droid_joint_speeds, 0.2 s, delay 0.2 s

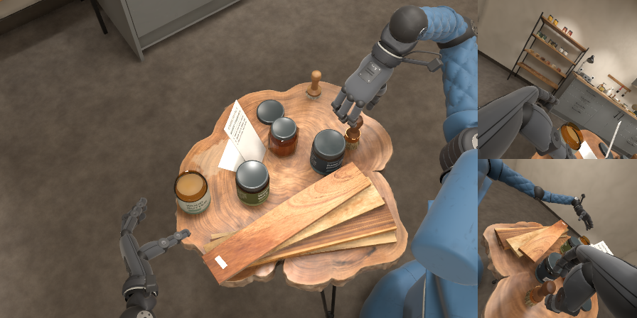R joints 129 86 -52 128 124 -90 4, 439 -307 140, 0 0 -100, 64 76 0, 44, tips 17 17 123, 26 77 124, 6 77 124, -15 77 121. L joints 107 13 -37 46 105 -68 24, 809 29 146, -36 -88 -31, -93 38 0, 95, tips 17 9 123, 29 -102 125, 6 -103 125, -18 -102 121. Torso joints 22. Camera 534 350 1076, 14 -46 -88, -98 -20 -5

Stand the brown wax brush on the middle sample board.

[-0.17, 0.21, -0.11, 0.17, -0.08, 0.25, -0.15, 0.54, 0.000, 0.000, 0.000, 0.000, 0.000, 0.000, 0.000, 0.000, 0.000, 0.000, 0.000, 0.000, 0.00, 0.00, 0.00, 0.00, 0.00, 0.00, 0.00, 0.00, 0.000, 0.000, 0.000, 0.000, 0.000, 0.000, 0.000, 0.000, 0.000, 0.000, 0.000, 0.000, 0.000]
